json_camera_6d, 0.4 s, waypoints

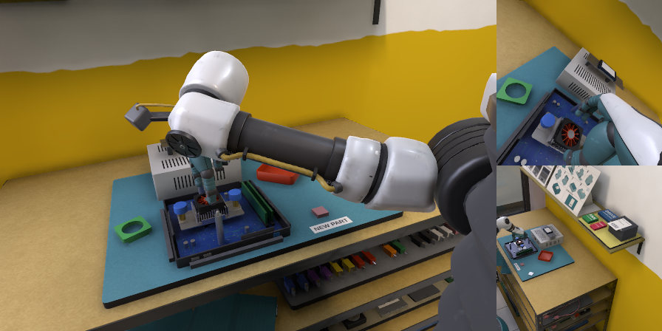R -76 41 561, 7 90 42, -33 -37 87, 59, tips 15 10 125, 23 84 126, 6 84 126, -10 40 66, -21 40 59. Base. Camera 356, -7 -90 -42
{"arm": {"position": [-0.076, 0.041, 0.561], "rotation": [-0.941, 0.202, -0.273, -0.331, -0.375, 0.866], "gripper": 0.059, "thumb": [0.015, 0.010, 0.125], "index": [0.023, 0.084, 0.126], "middle": [0.006, 0.084, 0.126], "ring": [-0.010, 0.040, 0.066], "little": [-0.021, 0.040, 0.059]}, "base": [0.000, 0.000, 0.000]}

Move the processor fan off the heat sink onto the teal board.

{"arm": {"position": [-0.074, 0.059, 0.569], "rotation": [-0.941, 0.202, -0.272, -0.331, -0.376, 0.866], "gripper": 0.058, "thumb": [0.015, 0.010, 0.125], "index": [0.023, 0.084, 0.126], "middle": [0.006, 0.084, 0.126], "ring": [-0.010, 0.040, 0.066], "little": [-0.021, 0.040, 0.058]}, "base": [0.000, 0.000, 0.000]}
